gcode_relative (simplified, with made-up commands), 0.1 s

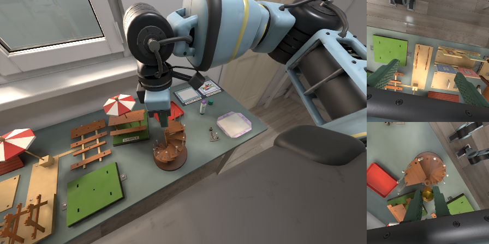R 420 -86 238, 0 -1 -100, -94 34 -1, 21. L 324 389 291, 0 0 -100, 0 100 0, 110. Base. Head -26 51. Camera 184 -33 520, 56 -27 -78, -43 -90 0

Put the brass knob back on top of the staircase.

T1 G91 G1 X0.4 Y0.3 Z-5.4 A0.0 B0.0 C0.0 S12.0
